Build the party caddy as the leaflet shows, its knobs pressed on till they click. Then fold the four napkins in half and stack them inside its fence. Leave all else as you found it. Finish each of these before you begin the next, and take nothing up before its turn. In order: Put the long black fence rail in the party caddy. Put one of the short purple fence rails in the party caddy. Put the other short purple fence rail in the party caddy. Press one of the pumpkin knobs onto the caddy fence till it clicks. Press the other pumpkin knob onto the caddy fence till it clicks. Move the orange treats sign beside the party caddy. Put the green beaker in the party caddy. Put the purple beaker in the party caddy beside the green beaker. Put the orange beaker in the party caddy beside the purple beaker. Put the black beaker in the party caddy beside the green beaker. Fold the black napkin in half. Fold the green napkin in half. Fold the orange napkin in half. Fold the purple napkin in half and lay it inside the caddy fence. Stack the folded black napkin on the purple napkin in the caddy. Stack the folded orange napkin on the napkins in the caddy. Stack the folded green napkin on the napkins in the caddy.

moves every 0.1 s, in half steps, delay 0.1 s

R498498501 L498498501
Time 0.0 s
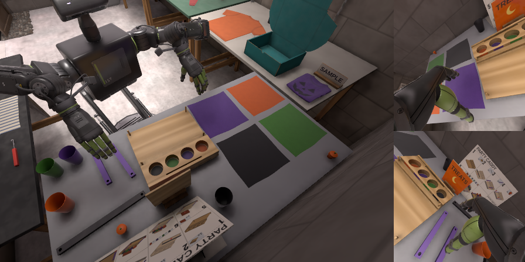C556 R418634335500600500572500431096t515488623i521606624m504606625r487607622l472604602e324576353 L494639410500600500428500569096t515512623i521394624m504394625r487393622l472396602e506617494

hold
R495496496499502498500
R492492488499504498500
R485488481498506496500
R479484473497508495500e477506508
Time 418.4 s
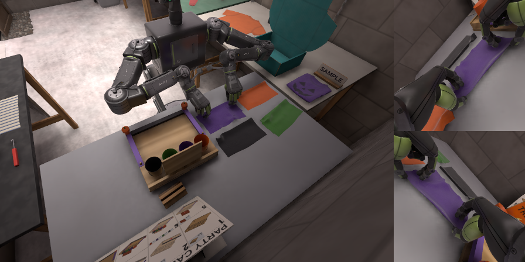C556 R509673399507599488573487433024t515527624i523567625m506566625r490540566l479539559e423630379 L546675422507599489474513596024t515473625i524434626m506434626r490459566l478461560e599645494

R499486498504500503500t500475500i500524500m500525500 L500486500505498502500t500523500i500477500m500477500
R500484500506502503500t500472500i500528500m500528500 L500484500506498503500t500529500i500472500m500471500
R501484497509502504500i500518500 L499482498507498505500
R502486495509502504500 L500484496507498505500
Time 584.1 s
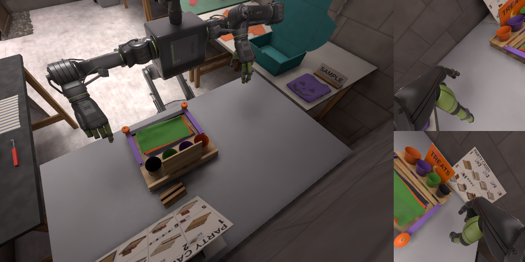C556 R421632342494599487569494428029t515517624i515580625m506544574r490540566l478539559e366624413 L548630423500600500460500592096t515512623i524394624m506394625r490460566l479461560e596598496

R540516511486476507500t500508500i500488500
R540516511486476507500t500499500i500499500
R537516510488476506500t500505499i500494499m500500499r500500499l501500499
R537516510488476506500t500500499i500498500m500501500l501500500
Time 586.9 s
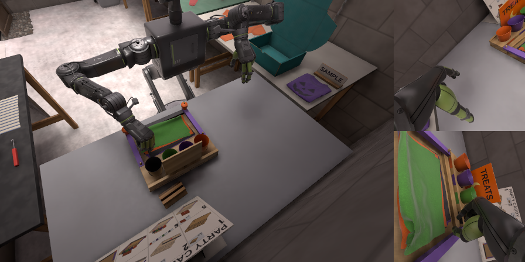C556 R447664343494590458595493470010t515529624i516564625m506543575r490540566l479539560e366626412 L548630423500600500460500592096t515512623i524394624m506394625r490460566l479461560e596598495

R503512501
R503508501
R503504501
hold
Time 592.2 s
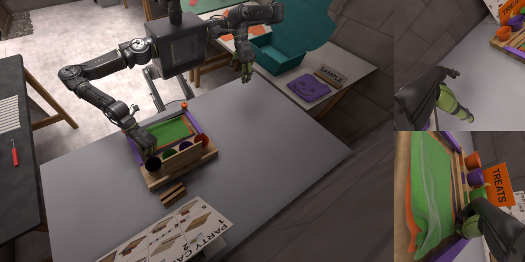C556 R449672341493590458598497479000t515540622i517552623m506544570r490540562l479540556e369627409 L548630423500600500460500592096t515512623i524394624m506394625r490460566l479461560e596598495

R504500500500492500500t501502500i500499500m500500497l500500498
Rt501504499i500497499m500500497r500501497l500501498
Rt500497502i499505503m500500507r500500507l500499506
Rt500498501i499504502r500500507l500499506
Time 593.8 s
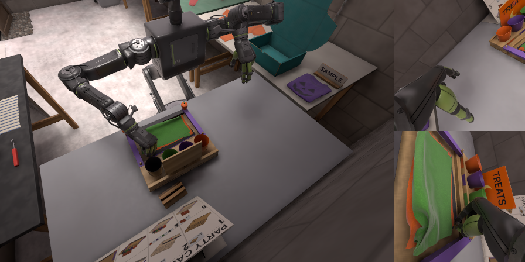C556 R450672341496591458599497484000t515542623i517552624m507544564r491541557l478541552e369627409 L548630423500600500460500592096t515512623i524394624m506394625r490460566l479461560e596598495

R504492500t501491501i499509501m500501506r500499506l500499504
R505494502t500493502i499507502m500500505l500499504
R505494502t500490501i499509501r500500504
R503494501m500500502l500500502
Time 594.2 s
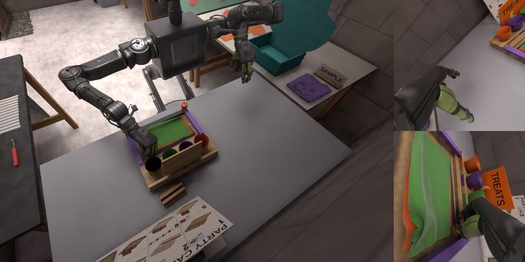C556 R451671340496590458599497484001t515536624i516559625m507544569r491540562l479540555e369628408 L548630423500600500460500592096t515512623i524394624m506394625r490460566l479461560e596598495

R503492501m500500502r500500502l500500502
R501490502m500500502
R501486502i499503501m500500502l500500502
R498482501m500500502r499501501
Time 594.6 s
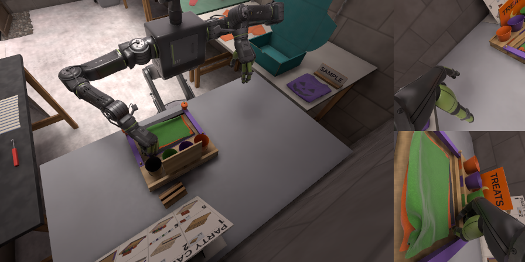C556 R451670340496590458599497484008t515530624i516563625m506544572r491540565l479539558e370627408 L548630423500600500460500592096t515512623i524394624m506394625r490460566l479461560e596598495

R498478501i499501500
R496476502i500499500m500500502
R497476504
R499480503
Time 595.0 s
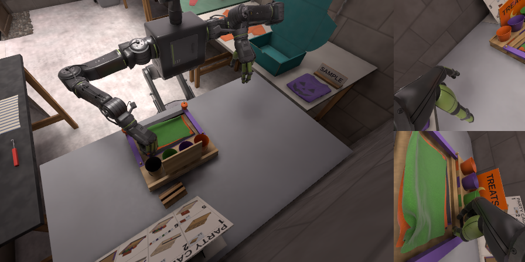C556 R450666340496590458599497484009t515530624i515564626m507544574r490540566l478539559e369627408 L548630423500600500460500592096t515512623i524394624m506394625r490460566l479461560e596598495

R501488502
R501494502
hold
hold
R501494502
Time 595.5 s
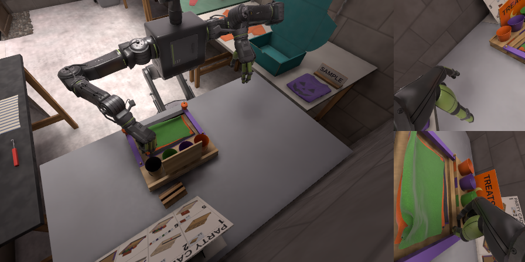C556 R450663341496590458599497484009t515530624i515564626m507544575r490540566l478539559e369627408 L548630423500600500460500592096t515512623i524394624m506394625r490460566l479461560e596598495

R499488503
R497480504
R497472506
R497464508
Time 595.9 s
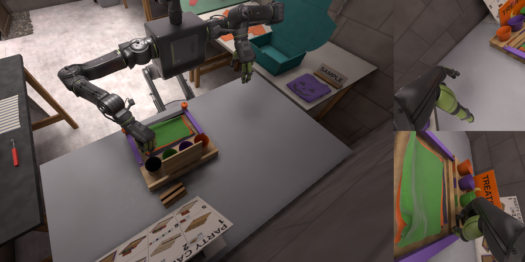C556 R450661341496591458599497484009t515530624i515564626m507544575r490540566l478539559e369627408 L548630423500600500460500592096t515512623i524394624m506394625r490460566l479461560e596598495

R496458509
R496456509
R495456507
R495454507502502499500
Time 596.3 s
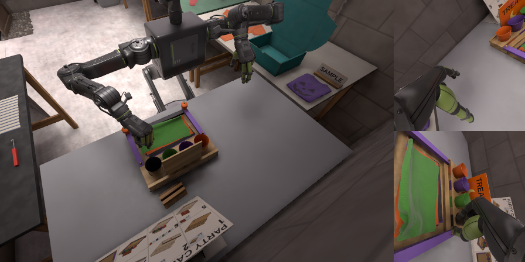C556 R448653342496590458599497484009t515530624i515564626m507544575r490540566l478539559e369626409 L548630423500600500460500592096t515512623i524394624m506394625r490460566l479461560e596598495

R492456506502504499500t500495500i500506500
R487460505504508498500t500483500i500517500
R482464505505514497500t500472500i500528500
R477468503509518495500t500466499i500534498
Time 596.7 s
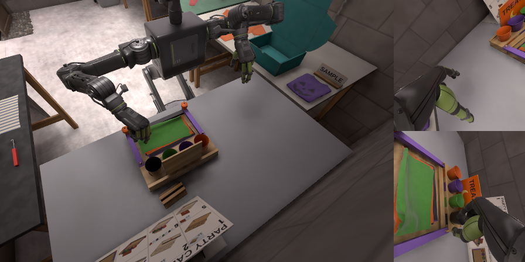C556 R446644343495591459598497481018t515524625i515570626m507544575r490540566l478539559e369625409 L548630423500600500460500592096t515512623i524394624m506394625r490460566l479461560e596598495

R473472500511522494500t500473498i500526497
R470474500513524495500i500514498
R470474500513524495500
R470472500512524494500
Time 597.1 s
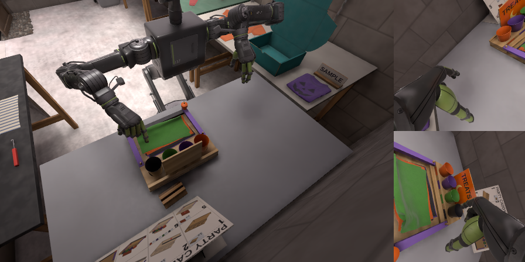C556 R440639344493594468594495466070t515489623i515605624m507544575r490540566l478539559e368624409 L548630423500600500460500592096t515512623i524394624m506394625r490460566l479461560e596598495

R470474500511526494500
R470474500512526496500
R470476500512524496500
R471480497511520494500
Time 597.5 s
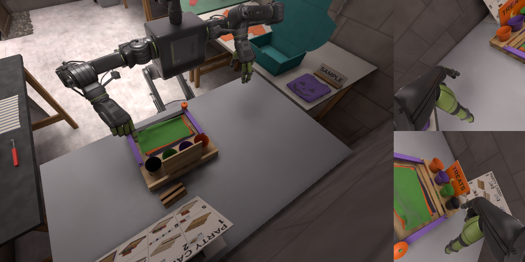C556 R433634344492597478586495449071t515487623i515604624m507544575r490540566l478539559e368624410 L548630423500600500460500592096t515512623i524394624m506394625r490460566l479461560e596598495

R473484496509518495500
R473486496507514496500
R475490495505512497500
R475492495505512497500
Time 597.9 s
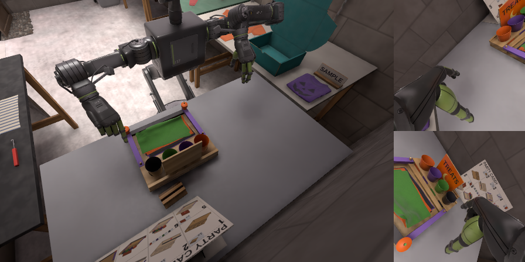C556 R427631343493599486578496438071t515487623i515604624m507544575r490540566l478539559e368623410 L548630423500600500460500592096t515512623i524394624m506394625r490460566l479461560e596598496

R475492495505510497500
R475492495505510497500
R477494494505510497500
R477494494504510498500
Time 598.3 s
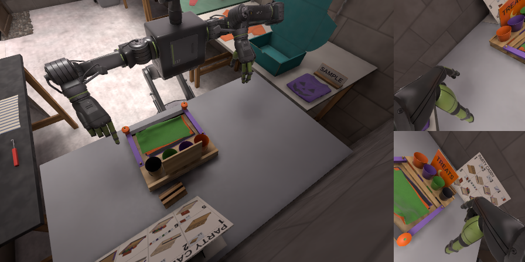C556 R422629342495599491573497431071t515487623i515604624m507544575r490540566l478539559e368623410 L548630423500600500460500592096t515512623i524394624m506394625r490460566l479461560e596598496

R475492495503510496500
R475492495504512495500
R477492494505512497500
R478494496505510497500
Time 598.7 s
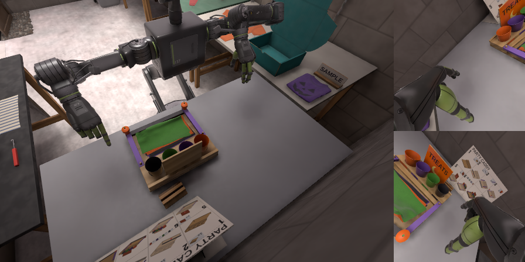C556 R416628340498600495567498426071t515487623i515604624m507544575r490540566l478539559e367623411 L548630423500600500460500592096t515512623i524394624m506394625r490460566l479461560e596598496

R478494496505510497500
R480494497504508498500
R485494497504506498500
R489494497502506499500
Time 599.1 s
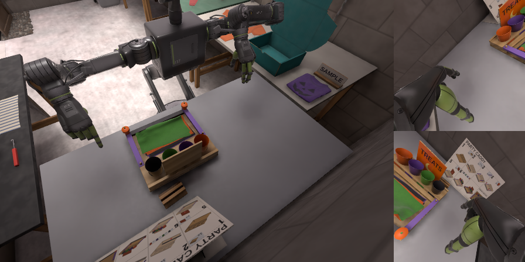C556 R411628339499600499561499421071t515487623i515604624m507544575r490540566l478539559e367623411 L548630423500600500460500592096t515512623i524394624m506394625r490460566l479461560e596598496

R495496498
R498496501
R499498503500500500500
hold
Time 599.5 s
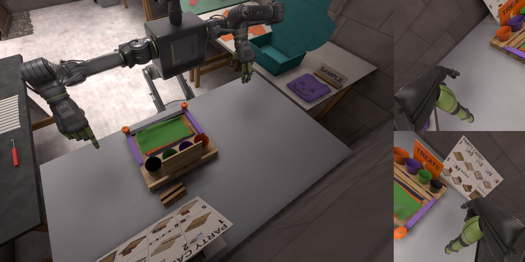C556 R409627339500600500559500419071t515487623i515604624m507544575r490540566l478539559e367623411 L548630423500600500460500592096t515512623i524394624m506394625r490460566l479461560e596598496

R501498502
hold
hold
hold
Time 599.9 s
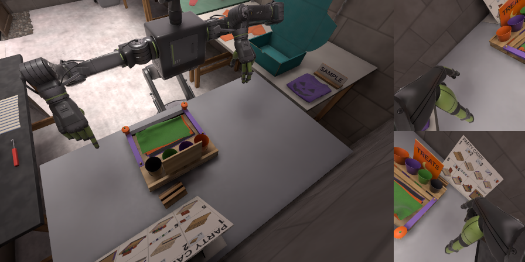C556 R409627339500600500559500419071t515487623i515604624m507544575r490540566l478539559e367623411 L548630423500600500460500592096t515512623i524394624m506394625r490460566l479461560e596598496

hold
hold
hold
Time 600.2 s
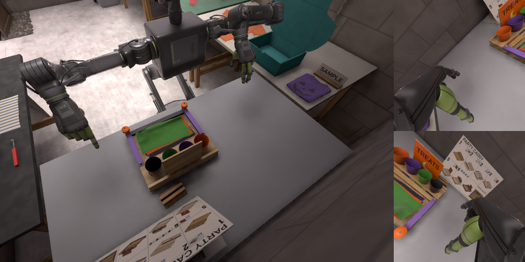C556 R409627339500600500559500419071t515487623i515604624m507544575r490540566l478539559e367623411 L548630423500600500460500592096t515512623i524394624m506394625r490460566l479461560e596598496

hold
hold
hold
hold
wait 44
done
